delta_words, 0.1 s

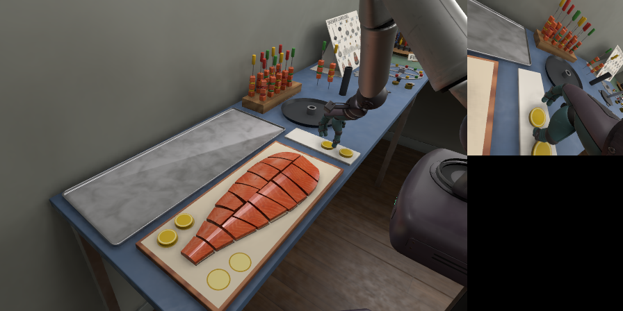R 334 528 865, 0 100 2, -25 -2 97, 55, tips 15 11 124, 24 82 125, 7 82 125, -10 40 66, -22 39 59. Base. Camera 571, 1 57 82, 100 -2 0

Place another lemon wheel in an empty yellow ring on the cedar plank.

R down 15 away 1 tipaway 0 open 1t500501500i500500500m500500500r500500500l500500500 B500500500
